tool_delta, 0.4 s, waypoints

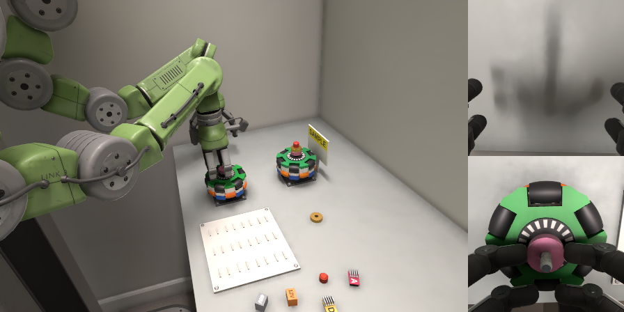R -86 439 656, 0 100 0, 24 0 -97, 25, tips 18 -21 131, 18 21 131, -18 15 128, -18 -14 128. L -110 438 880, 0 100 0, -97 0 -24, 113, tips 18 65 147, 18 -65 147, -18 -65 147, -18 65 146. Base. Camera 513, -5 51 86, 99 10 0

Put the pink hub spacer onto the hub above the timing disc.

R511511474500500498507t500495500i500505499m500507501r500493501 L500500500500500500501t500500500i500500500m500500500r500501500 B500500500
